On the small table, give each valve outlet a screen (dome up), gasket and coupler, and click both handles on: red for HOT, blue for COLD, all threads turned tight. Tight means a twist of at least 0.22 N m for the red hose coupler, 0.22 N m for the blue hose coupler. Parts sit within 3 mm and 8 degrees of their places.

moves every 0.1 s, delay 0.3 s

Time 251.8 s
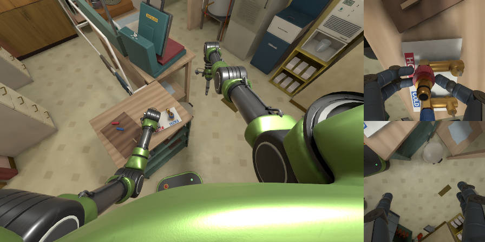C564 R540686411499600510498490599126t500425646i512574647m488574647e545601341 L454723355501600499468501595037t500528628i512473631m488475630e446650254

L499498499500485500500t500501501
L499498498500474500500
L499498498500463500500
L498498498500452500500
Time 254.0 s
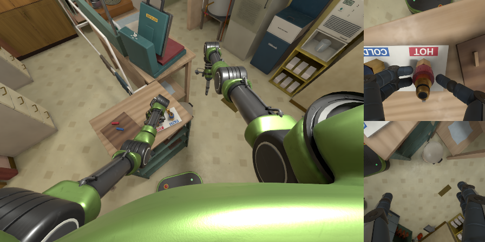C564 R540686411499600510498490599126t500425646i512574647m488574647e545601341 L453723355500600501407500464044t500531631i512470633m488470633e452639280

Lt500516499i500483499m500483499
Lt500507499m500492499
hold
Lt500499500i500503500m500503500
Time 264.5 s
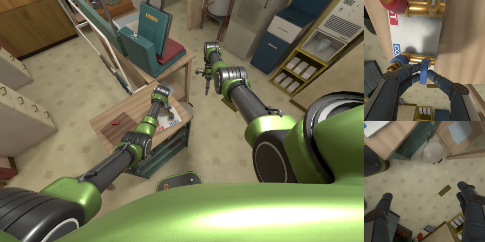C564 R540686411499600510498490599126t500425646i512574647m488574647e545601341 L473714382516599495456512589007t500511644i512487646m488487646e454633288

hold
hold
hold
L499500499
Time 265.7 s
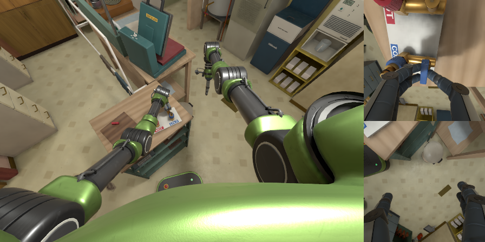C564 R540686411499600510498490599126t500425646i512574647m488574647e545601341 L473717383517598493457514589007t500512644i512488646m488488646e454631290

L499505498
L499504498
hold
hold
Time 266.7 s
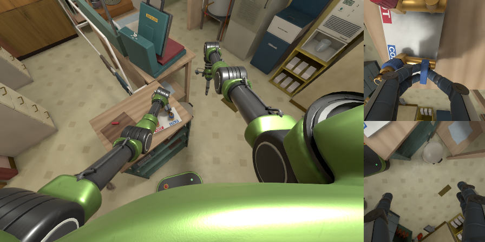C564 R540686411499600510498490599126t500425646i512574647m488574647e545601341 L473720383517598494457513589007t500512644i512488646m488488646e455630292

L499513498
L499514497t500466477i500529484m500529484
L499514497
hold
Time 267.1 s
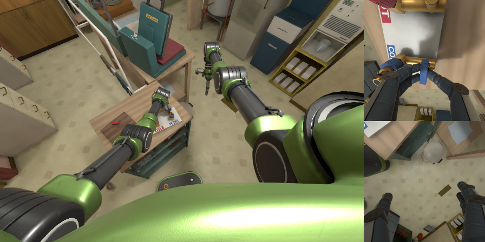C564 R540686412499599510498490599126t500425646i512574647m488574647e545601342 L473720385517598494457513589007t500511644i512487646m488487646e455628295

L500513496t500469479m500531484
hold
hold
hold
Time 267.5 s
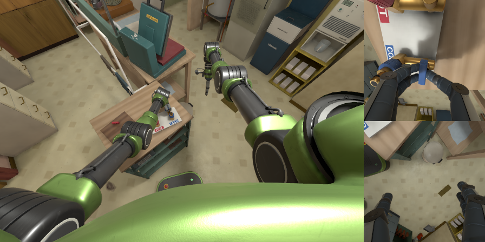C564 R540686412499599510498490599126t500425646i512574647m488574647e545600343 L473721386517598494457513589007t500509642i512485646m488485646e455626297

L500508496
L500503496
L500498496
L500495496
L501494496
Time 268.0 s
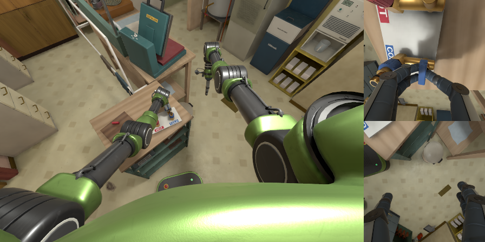C564 R540686412499599510498490599126t500425646i512574647m488574647e545600343 L473721385517598494457513589007t500509642i512485646m488485646e455627297

hold
hold
hold
hold
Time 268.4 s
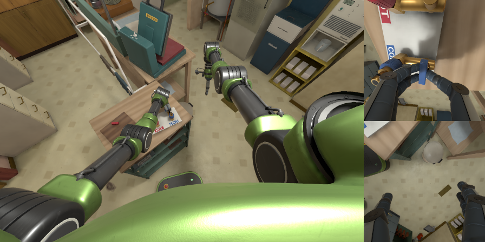C564 R540686411499600510498490600126t500425646i512574647m488574647e545601340 L473720383517598493457514589007t500510643i512486646m488486646e455629291

hold
L500496498t500482491i500516494m500516494
L500497498t500499500i500500501m500500501
Lt500501500i500499500m500499500
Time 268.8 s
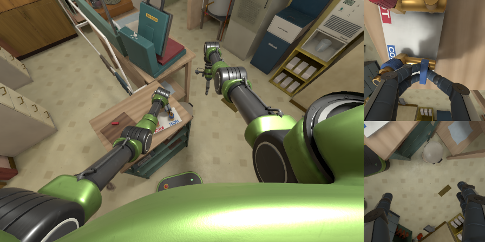C564 R541686411499600510498490599126t500425646i512574647m488574647e545601340 L473720382517598493457514589007t500511643i512487646m488487646e455630291

L500499498t500502500i500497500m500497500
L500499498t500502499i500497499m500497499
hold
L499498498
L499496498
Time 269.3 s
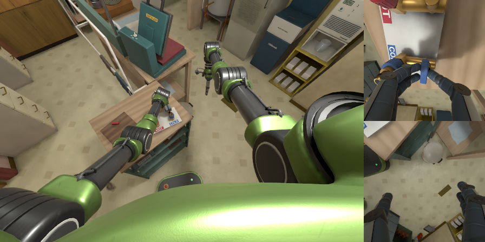C564 R540686411499600510498490599126t500425646i512574647m488574647e545601341 L473720383517598493457513589014t500515644i512484647m488484647e455630292

L499493498
L499489498501500500500
L499485498505500499500
L499483497510500498500t500501501i500499500m500499500
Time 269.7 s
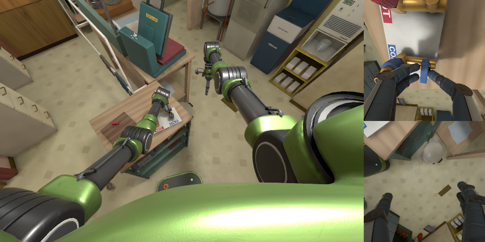C564 R540686411499600510498490599126t500425646i512574647m488574647e545601341 L473719383517598493457514589016t500515643i512483646m488483646e454630291

L499483496516500496500t500503501
L498484496520500496500t500504502
L498486495523499495500i500499500
L498486496523500495500
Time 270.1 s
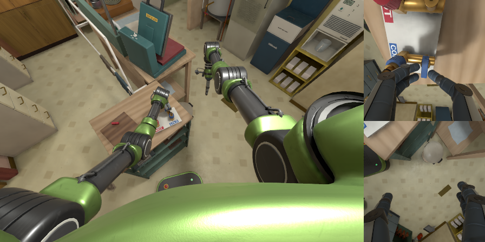C564 R540686411499600510498490599126t500425646i512574647m488574647e545601340 L473714383519598502457507590017t500516644i512482646m488482646e453636283

L499488496521500496500m500499500
L499489497517500497500t500501500
L500492497512500497500
L500494498507498497500
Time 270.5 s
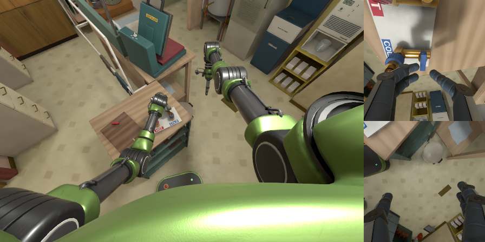C564 R540686411499600510498490599126t500425646i512574647m488574647e545601341 L473710383523594525457487589021t500519645i512481646m488482646e450644269

L500497498501489495500
L500498499496476490500
L500499499490461484500
L499499499486448480500
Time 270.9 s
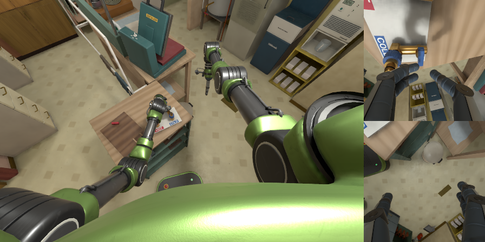C564 R540686411499600510498490599126t500425646i512574647m488574647e545601341 L473708383526590535453480586022t500520645i512481646m488481646e449646264

L499498500483440477500
L499498499482436476500
L499498499482435475500
L499498499481435475500
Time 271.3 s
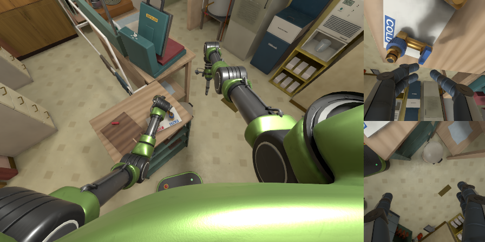C564 R540686411499600510498490599126t500425646i512574647m488574647e545601341 L473708383526590536416503555022t500520645i512481646m488481646e452644270

L499498499481435475500
L498498499480436475500
L498499498480436475500
L498498498481436474500
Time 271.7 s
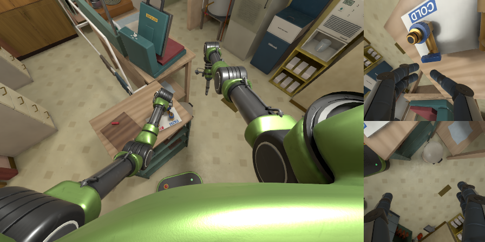C564 R540686411499600510498490599126t500425646i512574647m488574647e545601341 L473708383526589537407533485022t500520645i512481646m488481646e454637282

L498498498481436474500
L498498498481436474500
L498498497480436474500
L499499497480436474500
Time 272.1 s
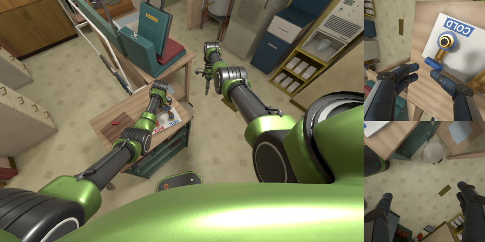C564 R540686411499600510498490599126t500425646i512574647m488574647e545601340 L473708383526589537453545424022t500520645i512481646m488481646e453629292

L499498498481435474500
L499499498481435474500
L499499497481435473500
L499498497482436473500
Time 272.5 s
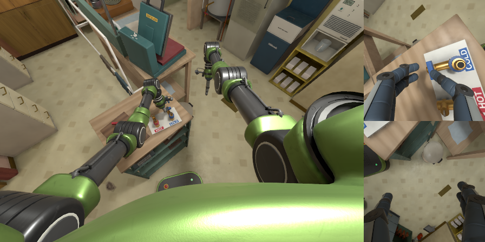C564 R540686411499600510498490599126t500425646i512574647m488574647e545601340 L473708383525590536526529408022t500520645i512481646m488481646e447627296

L499499497482436473500
L499498497482437474500
L500499497484444476500
L500499497487454480500
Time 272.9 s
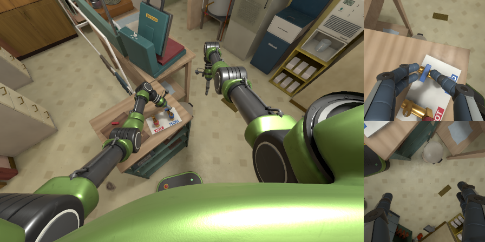C564 R541686411499600510498490599126t500425646i512574647m488574647e545601340 L473708383525590536585498447022t500520645i512481646m488481646e443633289

L500499498492470487500
L500498498496484493500
hold
hold
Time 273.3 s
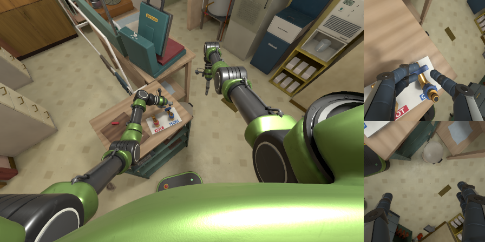C564 R541686411499600510498490599126t500425646i512574647m488574647e545601341 L473708383526590535596472500022t500520645i512481646m488481646e442640279

hold
hold
L495500497499498500500
L489501496498496499500
L477502493495493499500
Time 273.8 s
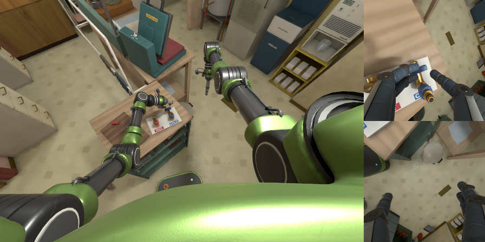C564 R540686411499600510498490599126t500425646i512574647m488574647e545601341 L473708383526590535595470506022t500520645i512481646m488481646e442641277

L466502491492489498500
L457503489490485498500
L451504487488482498500
L449505486487481498500
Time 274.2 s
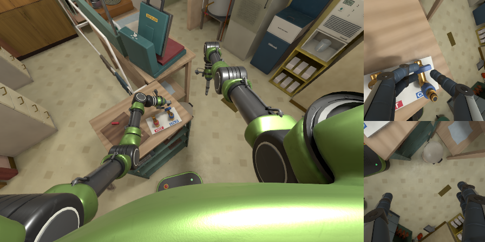C564 R540686411499600510498490599126t500425646i512574647m488574647e545601341 L467709381525591533594469513022t500520645i512481646m488481646e440641276

L450505486487480498500
L451504487487479499500
L452504488487479499500
L453504488487479500500
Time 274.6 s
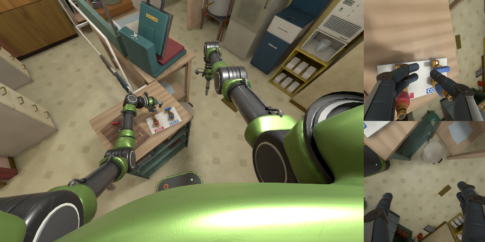C564 R541686411499600510498490599126t500425646i512574647m488574647e545601341 L452710377521594525589470536022t500520645i512481646m488481646e436643273

L455504488488479500500
L455503488488478501500
L455504488488478501500
L456504488488478502500
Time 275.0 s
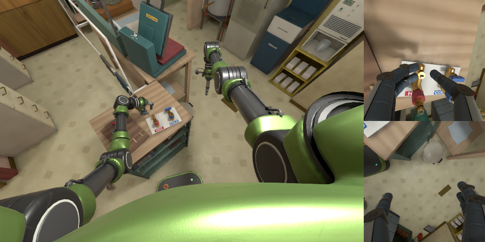C564 R541686411499600510498490599126t500425646i512574647m488574647e545601341 L437712374518597516577476559022t500520645i512481646m488481646e433643272

L456504488488478503500
L456504488489478503500
L456503489489479504500
L455503489489479504500
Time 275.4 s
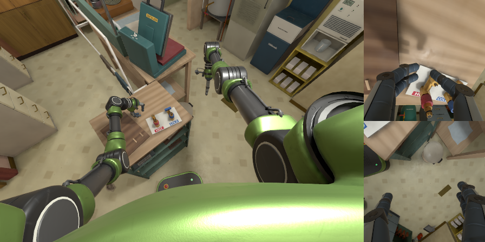C564 R541686411499600510498490599126t500425646i512574647m488574647e545601341 L423714370513599506561487578022t500520645i512481646m488481646e430643271

L454503489489478505500
L453504487490478505500
L453505487490478506500
L451505487490478507500
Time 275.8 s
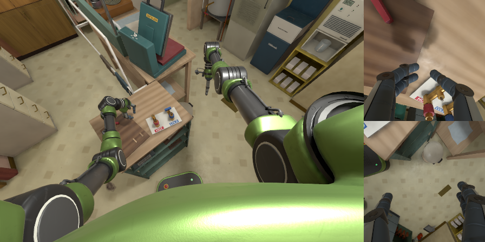C564 R541686411499600510498490599126t500425646i512574647m488574647e545601341 L408715367509600497541499591022t500520645i512481646m488481646e426641273

L450506487490479507500
L449508487491479507500
L451509487492481507500
L459511489494484506500
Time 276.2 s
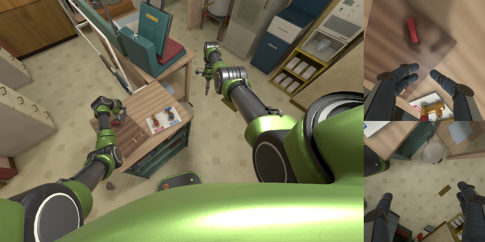C564 R541686411499600510498490599126t500425646i512574647m488574647e545601341 L393717363505599487517512598022t500520645i512481646m488481646e422639276

L470512491496489505500
L481511494
L491510496499497502500
L497507498
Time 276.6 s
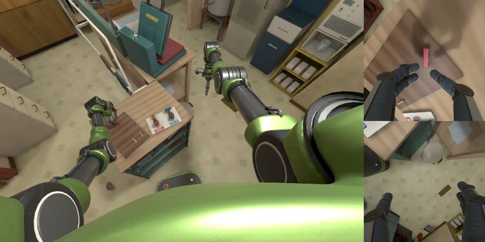C564 R541686411499600510498490599126t500425646i512574647m488574647e545601341 L379721359502598480498520598022t500520645i512481646m488481646e417635280

L500505498
hold
hold
hold
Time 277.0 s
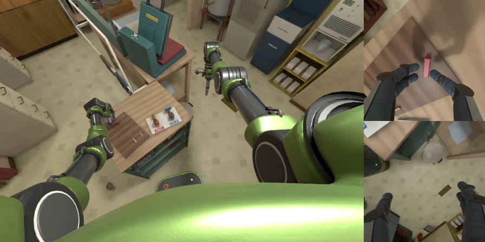C564 R541686411499600510498490599126t500425646i512574647m488574647e545601341 L376724359501598479495521598022t500520645i512481646m488481646e415633282

hold
L501503499500499500500
L501506499500498500500
L500511500500497500500
L500512500500496500500
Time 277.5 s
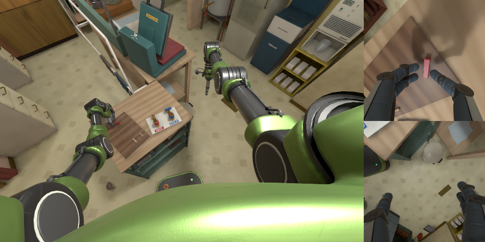C564 R541686411499600510498490599126t500425646i512574647m488574647e545601341 L376724359501598479495521598022t500520645i512481646m488481646e415633282

L501511499
L501508498
L501505498
L501503498
